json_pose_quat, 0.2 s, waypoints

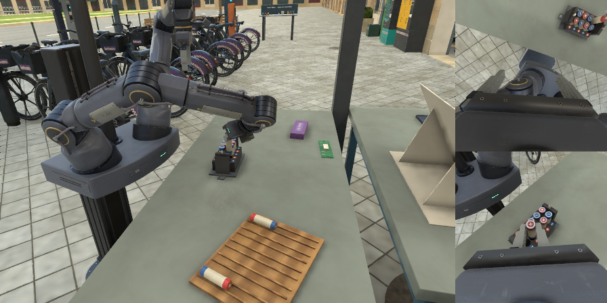R 462 91 127, -68 39 -62, 50 87 0, 20. L 201 241 323, 0 -1 -100, 48 -88 1, 110. Base. Camera 895 -699 529, -44 78 -45, 88 47 -4
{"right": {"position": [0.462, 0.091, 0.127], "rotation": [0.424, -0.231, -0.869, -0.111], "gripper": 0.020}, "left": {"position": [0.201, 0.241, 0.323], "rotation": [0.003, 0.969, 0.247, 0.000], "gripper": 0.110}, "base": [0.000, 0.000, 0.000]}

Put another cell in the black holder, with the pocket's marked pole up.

{"right": {"position": [0.463, 0.091, 0.118], "rotation": [0.417, -0.231, -0.872, -0.112], "gripper": 0.000}, "left": {"position": [0.200, 0.241, 0.323], "rotation": [-0.001, 0.969, 0.246, -0.003]}}
